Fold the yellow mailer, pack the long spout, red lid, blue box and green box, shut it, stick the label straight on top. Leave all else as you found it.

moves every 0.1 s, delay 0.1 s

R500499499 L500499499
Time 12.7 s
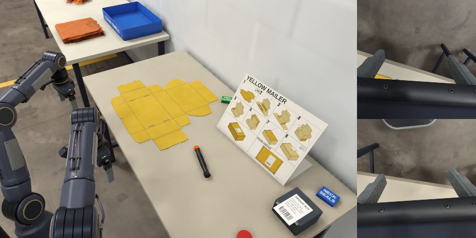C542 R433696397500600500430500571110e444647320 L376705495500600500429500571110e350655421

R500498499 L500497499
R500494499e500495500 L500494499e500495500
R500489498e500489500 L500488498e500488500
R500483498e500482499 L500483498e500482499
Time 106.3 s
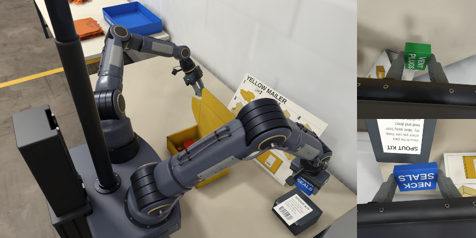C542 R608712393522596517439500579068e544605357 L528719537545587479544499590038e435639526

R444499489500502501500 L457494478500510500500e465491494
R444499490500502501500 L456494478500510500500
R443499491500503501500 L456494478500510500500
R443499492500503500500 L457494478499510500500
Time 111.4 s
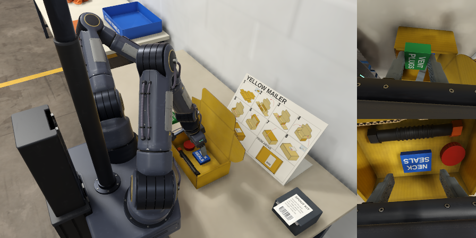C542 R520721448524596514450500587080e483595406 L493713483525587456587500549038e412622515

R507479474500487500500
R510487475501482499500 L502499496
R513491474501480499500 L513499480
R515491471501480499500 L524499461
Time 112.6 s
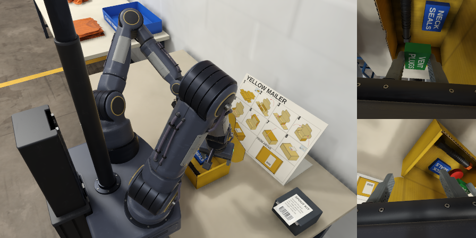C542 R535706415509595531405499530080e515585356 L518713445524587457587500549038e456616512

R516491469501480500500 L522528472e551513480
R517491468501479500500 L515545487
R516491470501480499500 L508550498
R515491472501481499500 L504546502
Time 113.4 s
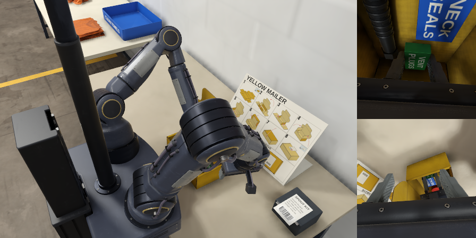C542 R547700395494594535401500484080e514588335 L529742433525587456587500549038e491628497

hold
hold
L499499500
hold
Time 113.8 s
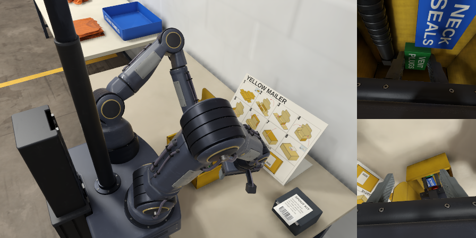C542 R547700395494594534401500484080e514588335 L530743433525587457587500549038e491628496

R498499500
hold
R498500501
hold
hold
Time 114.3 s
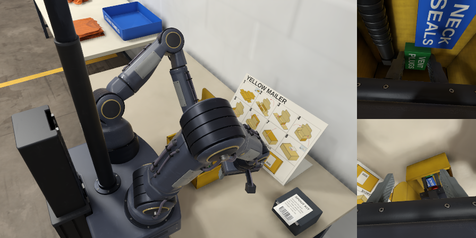C542 R546700395494594534401500484080e514588335 L530743433525587457587500549038e491628496

hold
L499499500500501500511
hold
L499500500500500500500
hold
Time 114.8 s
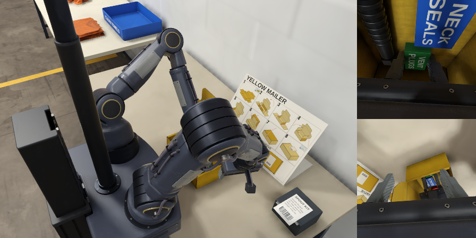C542 R546700395494594534401500484080e514588335 L530743433524587456587500549038e490629498

R499499499
hold
hold
hold
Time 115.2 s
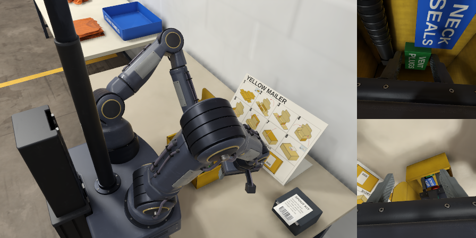C542 R546700395494594534401500484080e514588335 L529743433524587457587500549049e490629497

L498489500
L497470502
L493456506
L487452510
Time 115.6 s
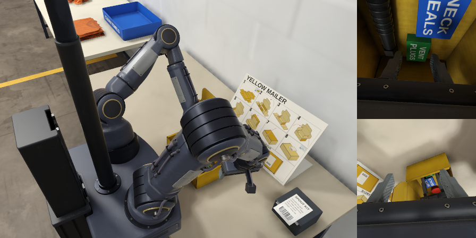C542 R546700395494594534401500484080e514588335 L529735434524587457587500549049e487626500

L483456514501500501500
L481458519503500502500
L480461523505500503500
L480463526507500504500
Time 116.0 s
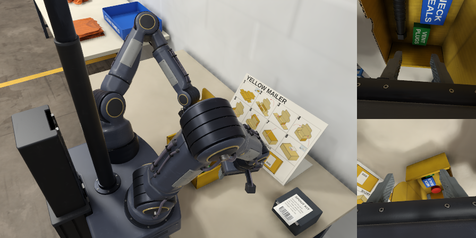C542 R546700395494594534401500484080e514588335 L521715442523589461587500549049e463615507

L484472522506500504500
L491486511
L497496503
hold
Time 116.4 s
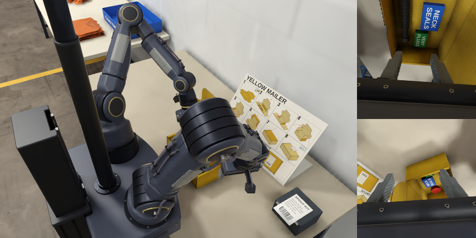C542 R546700395494594534401500484080e514588335 L517708448519592465587500549049e455610507

hold
B497501500
B487504500
B472509500
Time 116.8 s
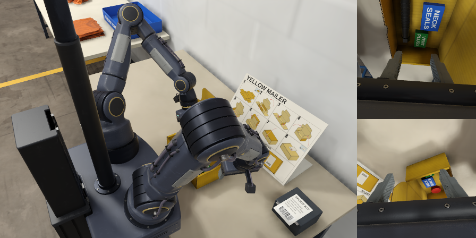C542 R546700395494594534401500484080e513588335 L517708447519592465587500549049e454610507

B458514501
B447517501
B442518501
B443518500
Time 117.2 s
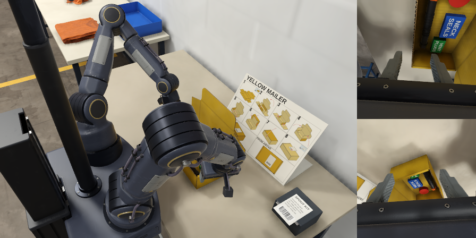C542 R524700390494594534401500483080e491587330 L494708443520592465587500549049e432610502

B447517500
B455515500
B468510501
B483505501
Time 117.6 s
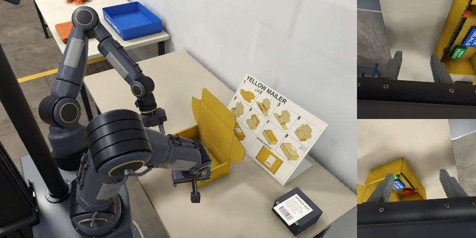C542 R504699387495594534401500483080e473588327 L475708439520592465587500550049e413610499

hold
hold
hold
hold
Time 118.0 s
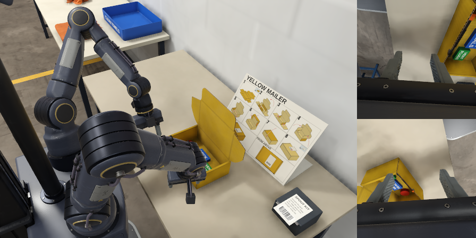C542 R504700387494594534401500483080e472588327 L475708439519592465587500550049e412610498

hold
hold
hold
R520497506505496501460 L510489515502500501490
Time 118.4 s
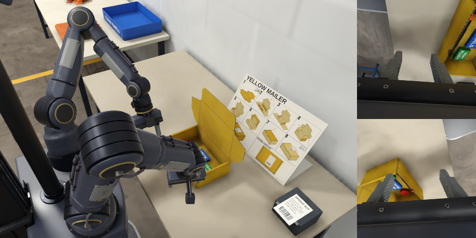C542 R504700387494594534401500483080e472588327 L475708439520592465587500550049e412610498

R540495512509492503500 L520479531504500502500
R553495516512491504500 L527474540505500503500
R552495516512491504500 L526474539505500503500
R551494516513490503500 L525474539505500502500
